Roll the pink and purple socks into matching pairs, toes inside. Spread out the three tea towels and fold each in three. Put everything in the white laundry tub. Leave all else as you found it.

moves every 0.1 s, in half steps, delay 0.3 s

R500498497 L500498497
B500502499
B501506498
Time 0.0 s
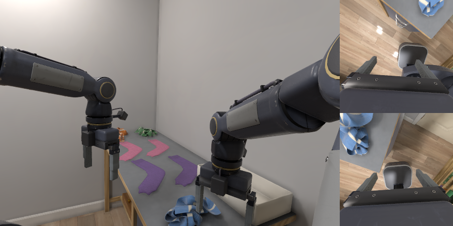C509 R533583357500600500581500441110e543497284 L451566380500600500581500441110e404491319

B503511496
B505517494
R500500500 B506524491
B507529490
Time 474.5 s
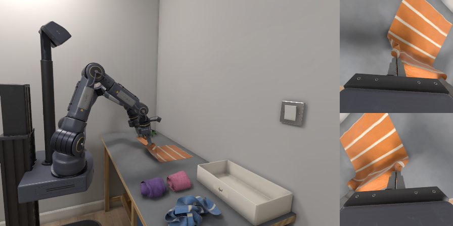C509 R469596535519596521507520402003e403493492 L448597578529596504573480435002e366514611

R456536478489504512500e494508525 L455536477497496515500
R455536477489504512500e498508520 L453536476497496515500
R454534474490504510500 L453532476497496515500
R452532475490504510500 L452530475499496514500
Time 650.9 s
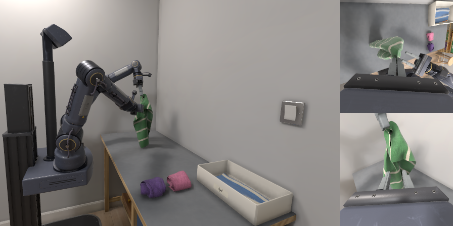C509 R449549579519531593598499480033e415495459 L448524599523591467518462409002e366508613

R504508528
R504506525e509502531
R503504520502500501500e503500527
R501504513e502500521
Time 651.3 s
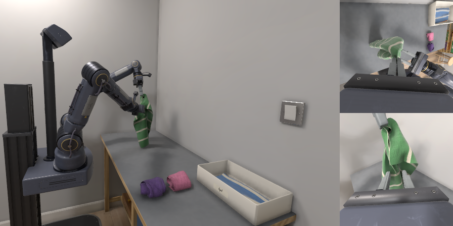C509 R450551585519531593598499480033e418495465 L448524599523591467518462409002e366508613

R501500506
hold
R498498499
hold
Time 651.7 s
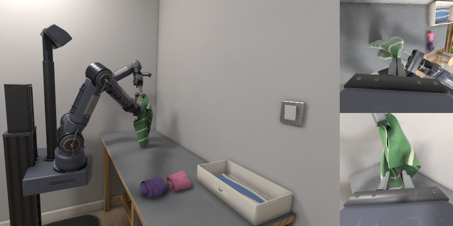C509 R451552589519530593598500480033e419495470 L448524599523591467518462409002e366508613

R498500499500500500467
hold
R498498499
hold
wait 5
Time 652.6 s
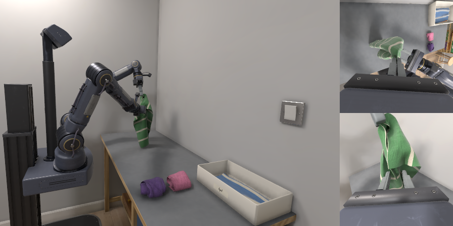C509 R451552589519530593598500480033e419495470 L448524599523591467518462409002e366508613

hold
hold
hold
hold
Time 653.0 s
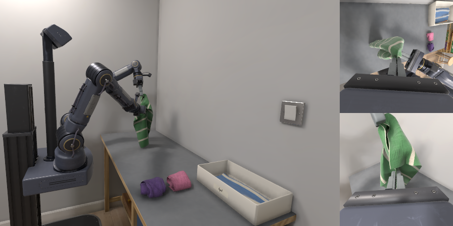C509 R451552589519530593598500480002e419495470 L448524599523591467518462409002e366508613

hold
hold
hold
R499496494497498500500 L497502500498500499500
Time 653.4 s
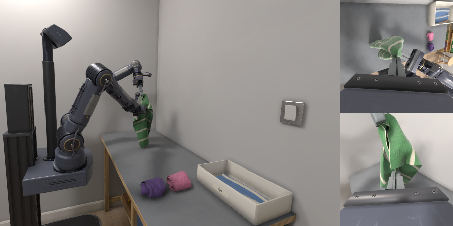C509 R451552589519530593598500480002e419495470 L448524599523591467518462409002e366508613

R501492488494496501500 L496504502
R501492486493496503500e519514470 L496504502496500499500
R503492485494496501500e519514474 L496504499496500499500
R507490487496498499500e507506483 L496506499496500499500
R507490487496498499500 L497504500496498499500e499510512
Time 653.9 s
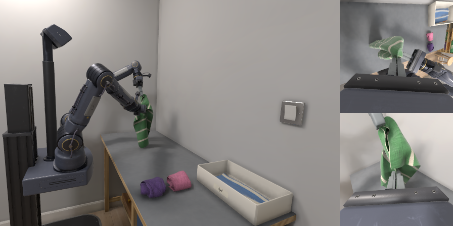C509 R452551587517534593598501482002e421497465 L448525599524591465518461410002e365508614

R502488487496496499500 L496506502496498499500e498510513
R505482479490494500500 L496510502491498499500
R509474470486492502500 L497516500488498499500
R509470467483490503500 L496520499487498498500
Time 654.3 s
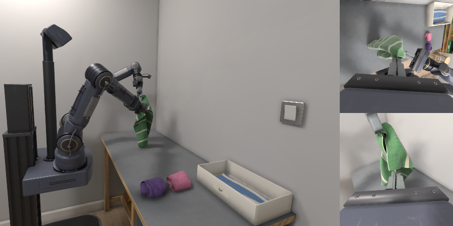C509 R453549585515537592599500484002e418495464 L447526600524589462518458411002e364509616

R511470471482490502500 L497520498487498498500
R508470476482492502500 L498518496487496498500
R506470482482492502500 L499520494487498498500
R505464484480492500500 L499520494488498499500
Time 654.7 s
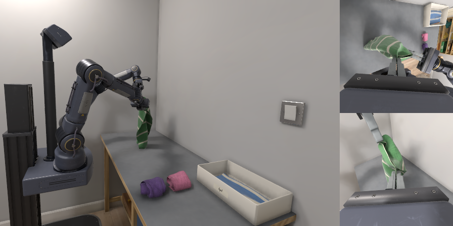C509 R456543579508548587600499491002e409491465 L447530600526585455519449416002e360511620

R505464484480494500500 L500520493488498499500
R505462486480494500500 L501522488488498499500
R505460486480494500500 L503522485488500499500
R505456486480494500500 L506524485488500499500
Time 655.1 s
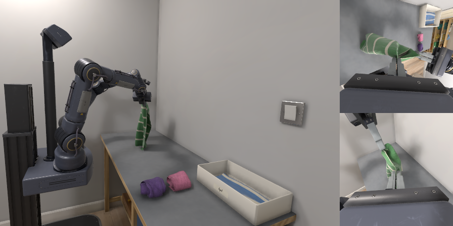C509 R457536575503561580600499496002e408490466 L448535598528580447520441422002e357513623

R507452487483494500500 L507524480488498499500
R505454489483496500500 L506526482491498499500
R503454490486496499500 L506526485494500501500
R504458491491498499500 L504524488496500502500
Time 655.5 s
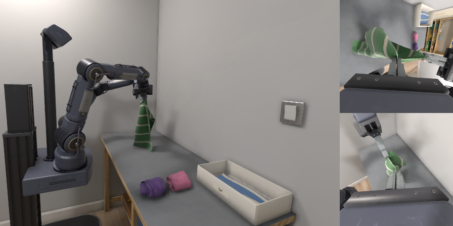C509 R458528573499573569600500501002e409491472 L449539594529573439519433429002e356515626

R505466494496498499500 L502520494499498502500
R503472492 L499518502
hold
L494516508506500505500
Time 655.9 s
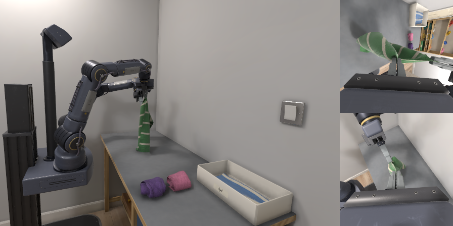C509 R458523573497580560600501504002e411491478 L451541589531568434518427434003e356517628

hold
hold
L498498499500500500500
hold
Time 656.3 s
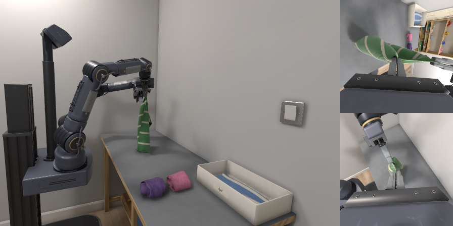C509 R458522573497580559600501504002e412491478 L451541589531568433518427434003e356517628

hold
hold
hold
L498498499500500500500
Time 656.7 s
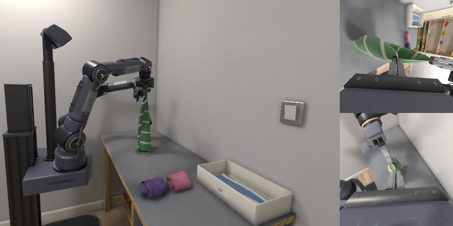C509 R458521572497580560600500504002e411491478 L451540588532566432517425435002e356517628

hold
hold
hold
L498498499500500500500
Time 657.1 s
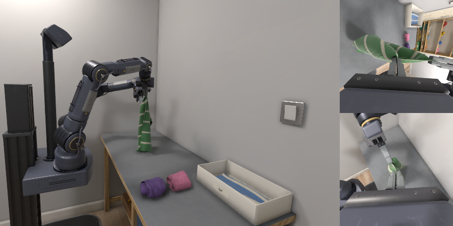C509 R458521572497580560600500504002e411491477 L452539588532565431516424436002e356518628

hold
hold
hold
hold
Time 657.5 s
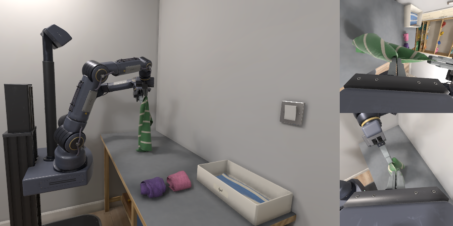C509 R459521572498580560600500504002e411491477 L452538588533564431516424437002e356518628

L497504500502500501540
L497504500502500501540
L497504500502500501540
L497504500503500502540
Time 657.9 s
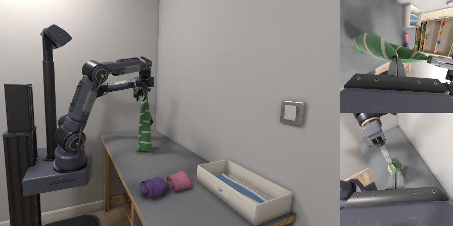C509 R459521572498580560600500504002e411491477 L452538588533564430516424437002e356518628

L497502500504500501540
L500498497501500498530
hold
hold
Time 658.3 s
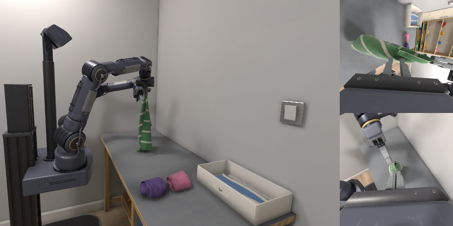C509 R459520572498579561600500504002e411491477 L452539588532565431516425436034e356517628

hold
hold
hold
hold
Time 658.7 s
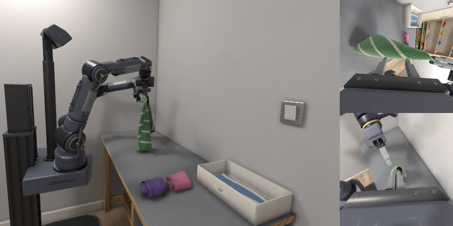C509 R459520572498579561600500504002e411491477 L452539588533565431516424437050e356518628

hold
L491516516504504498500
L483530534509508494500
L477526542514512491500
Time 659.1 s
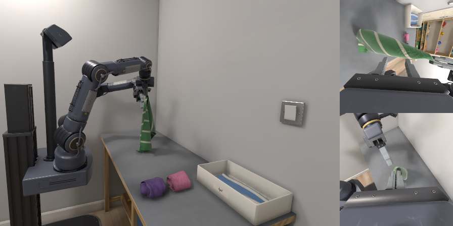C509 R459520572498579561600500504002e411491477 L452539588533565431516424437050e356517628

L474512543517518487500
L474508543519522484500
L475512541521522481500
L478514534518522478500
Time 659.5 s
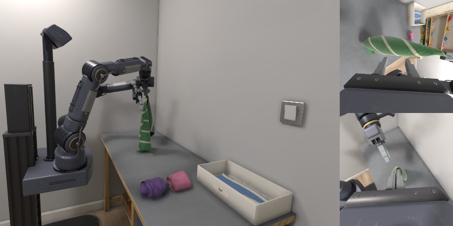C509 R459520572498579561600500504002e411491477 L447544597531569434505430429050e352519630

L478518531515524476500
L479524529510524475500e476524522
L481526526512524474500e476526522
L482530524512524474500e476526520
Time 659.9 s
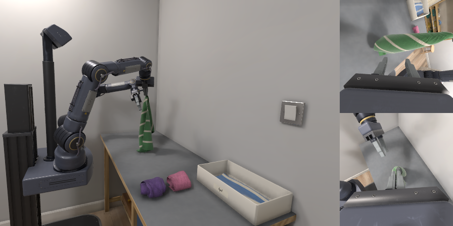C509 R459520572498579561600500504002e411491477 L443548605532572438481441421050e348520632

L484530518513524475500e477526518
L484532515513524475500
L486530512512522474500
L491528509509524474500
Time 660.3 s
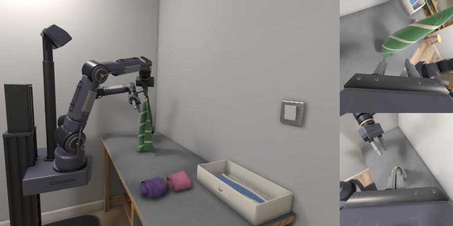C509 R459520572498579561600500504002e411491477 L439554611534571439456454423050e342526637

L493528507508526476500
L492528504508526476500
L492526504506526475500
L493526503506526475500
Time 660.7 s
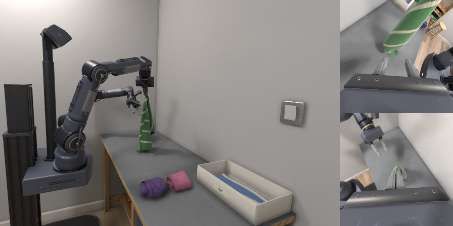C509 R459520572498579561600500504002e411491477 L437561613536568437435470430050e338532641

L494528501506526475500
L494526501505524476500
L496522499505522479500
L497516498505516484500
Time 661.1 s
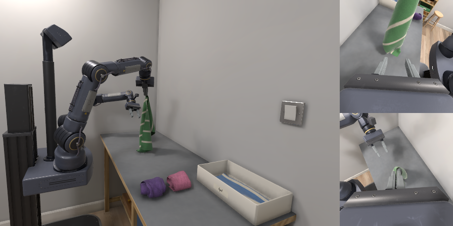C509 R459520572498579561600500504002e411491477 L436567615537564433418488444050e337541645

L498510496503510490500
hold
L500500497500502500500
hold
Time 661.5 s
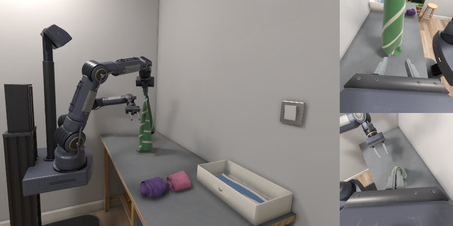C509 R459520572498579561600500504002e411491477 L435571615536562430411500454050e337547646

hold
hold
hold
hold
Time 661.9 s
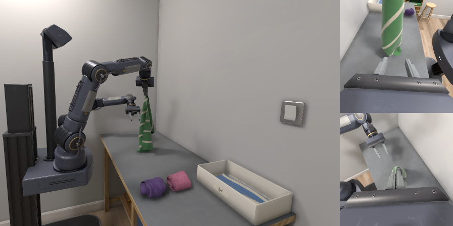C509 R459520572498579561600500504002e411491477 L435572615535562429410500455050e338547647

hold
hold
hold
hold
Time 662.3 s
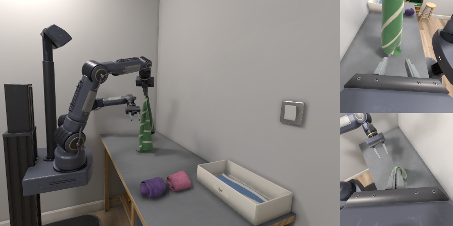C509 R459520572498579561600500504002e411491477 L435572615535562429411500455050e338547647

hold
hold
hold
hold
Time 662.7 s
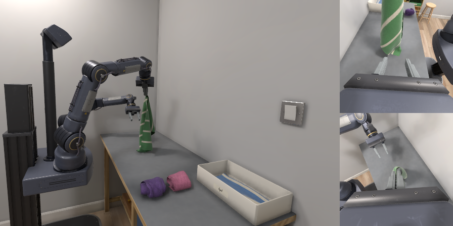C509 R459520572498579561600500504002e411491477 L435572615535562429411500455050e338547647

hold
R498496499500504500500 L498498496501498498487
R498492499500508500500 L496498495
R498488499500514500500 L494500491500496500500
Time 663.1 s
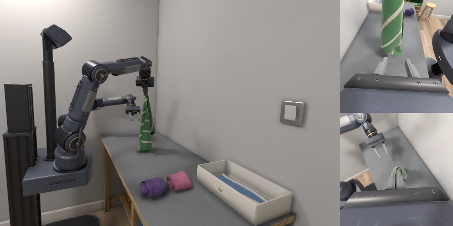C509 R459520572498579561600500504002e411491477 L435572615535562429411500455050e338547647

R500486500500520500500 L495500486500494500500
R500482500498524499500 L495500486500492500500
R500482500498526499500 L495500486498492499500
R500482500500526500500 L495498486498492499500
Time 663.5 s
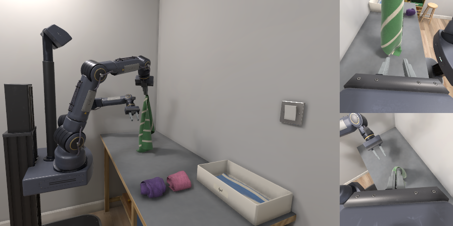C509 R459518573504579561600500494002e409491477 L435572613538562431412500452037e335546646

R500486500500526500500 L495498486500492500500e483500500
R500486500500526500500 L495500486500492500500
R500488500500528500500 L493502485500492500500
R500490500500526500500 L494500488500490500500
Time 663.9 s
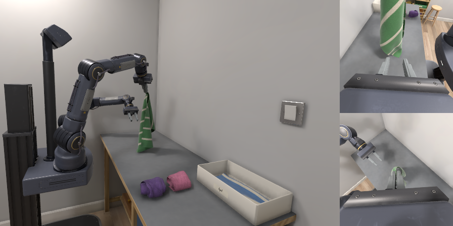C509 R459515573515580559597500475002e406489477 L434572611542561433415500447037e331545646

R501490498500526500500 L495498486498490499500
R501492498498526499500 L494498488498492499500
R500496500497528500500 L494500488500494500500
R500496500499528502500 L494500488500492500500
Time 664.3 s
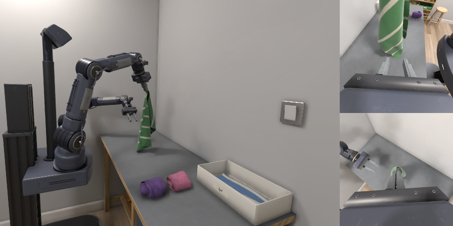C509 R459513574526580554590500456002e404488478 L433573608547560436419500441037e327544645

R500496500500526500500 L497500488501492498500
R500496500500526500500 L495500486500492500500
R500496500500526500500 L494500488500492500500
R500496500499528502500 L495500489498492499500
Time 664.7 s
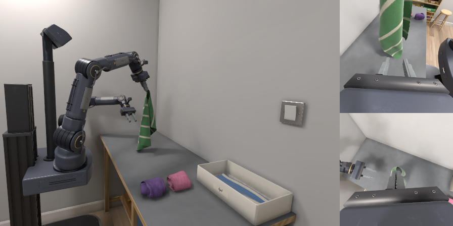C509 R459512574536580547579500439002e401488481 L432573606551560438423500437037e324542644

R498496499499526502500 L495500489498492499500
R500498500500526500500 L494500488500492500500
R501498498500526500500 L494500488501492498500
R500498497499528502500 L494500488501492498500
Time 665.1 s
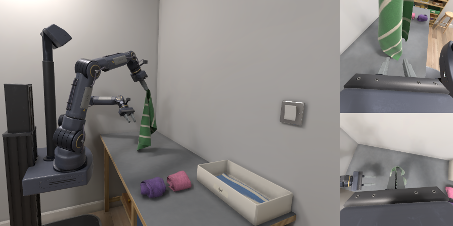C509 R459511575544581538565500424002e399488486 L431573604555559441427500432037e320541643

R498498499499526502500 L495500489500492500500
R498498499500526500500 L497500488500494500500
R500498497500526500500 L495500486498494499500
R500500497500526500500 L494500488498492499500
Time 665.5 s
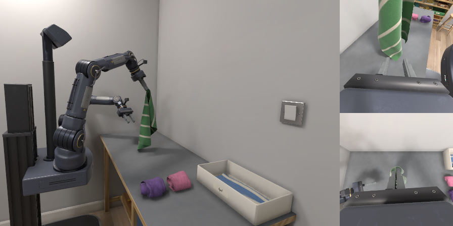C509 R460511576550582528549500413002e398489492 L430574602558559445431500428037e317538642

R500502497500526500500 L494500488500490500500
R500508497499528502500 L495500486500490500500
R500512497499526502500 L496502485498492499500
R500516497500526500500 L495502486498492499500
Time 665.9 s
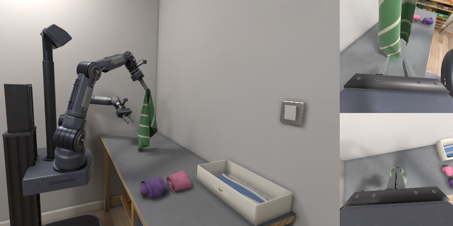C509 R460512576555582518531500405002e396490498 L429574600562559448436500423037e315535640

R500518497500526500500 L495500486501490498500
R498518496499524502500 L495500486501492498500
R498518496502522501500 L497502488500494500500
R500514497502516501500 L497500490500494500500
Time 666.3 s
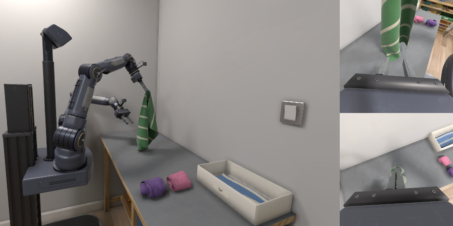C509 R460515576556582506511500401002e395492505 L428575598566558452441500419037e312532638

R500508497500512500500
L499498494500498500500
L500500497
R499498494
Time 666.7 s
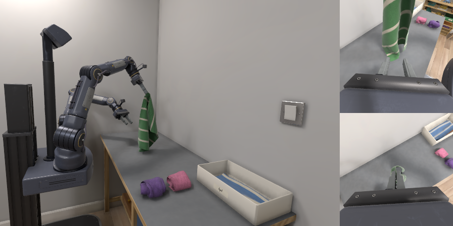C509 R460518576556583499498500400002e395493509 L427575596568558455444500417037e311529636

hold
hold
hold
hold
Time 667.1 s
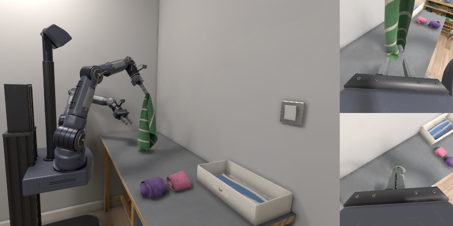C509 R460519576556583498497500400002e395493509 L427575596568558455445500417037e311529636

hold
hold
hold
hold
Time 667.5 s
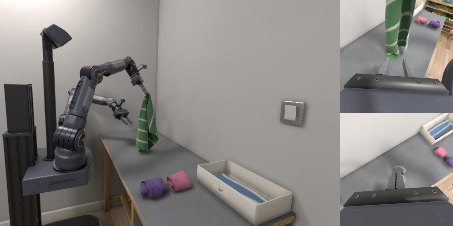C509 R460519576556583498497500400002e395493509 L427575596568558455445500417037e311529636

hold
hold
hold
hold
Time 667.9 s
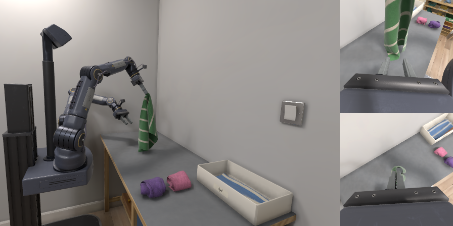C509 R460519576556583498497500400002e395493509 L427575596568558455445500417037e311529636

hold
hold
hold
hold
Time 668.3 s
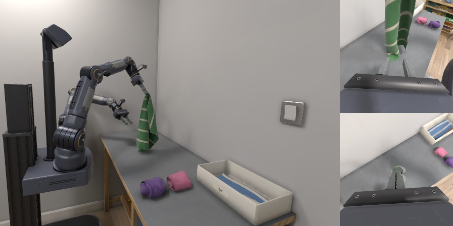C509 R460519576556583498497500400002e395493509 L427575596568558455445500417037e311529636

hold
hold
hold
hold
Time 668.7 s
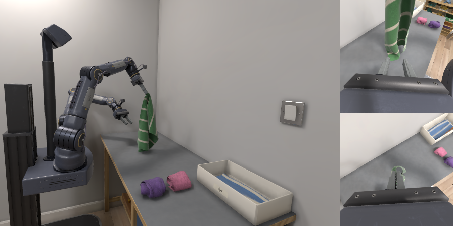C509 R460519576556583498497500400002e395493509 L427575596568558455445500417037e311529636

hold
hold
hold
hold
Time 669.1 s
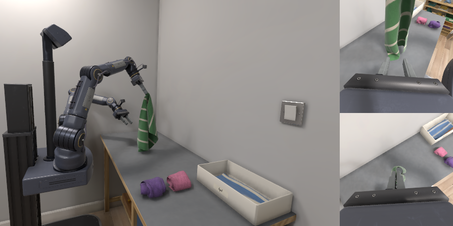C509 R460519576556583498497500400002e395493509 L427575596568558455445500417037e311529636

hold
hold
hold
hold
